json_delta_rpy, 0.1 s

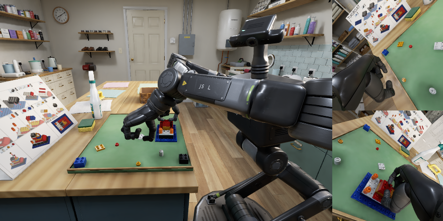R 433 -33 77, 6 0 -100, 99 -11 6, 8, tips 17 31 105, 18 64 107, 6 45 63, -10 43 56, -22 42 51. L 547 185 115, 4 -1 -100, -97 24 -4, 12, tips 17 -28 107, 17 -66 108, 6 -44 74, -10 -40 66, -21 -39 60. Base. Camera 513 646 392, -11 -93 -35, -99 11 1

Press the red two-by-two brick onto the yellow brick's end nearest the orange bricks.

{"right": {"position": {"x": 0.4, "y": 0.0, "z": 2.8}, "grip": 0.07, "thumb": {"thumb_x": -0.5, "thumb_y": -2.5, "thumb_z": 0.5}, "index": {"index_x": -0.5, "index_y": 3.0, "index_z": 0.5}}, "left": {"position": {"x": 9.8, "y": -1.9, "z": -0.3}, "rotation": {"roll": 0.0, "pitch": 0.0, "yaw": 1.1}}}
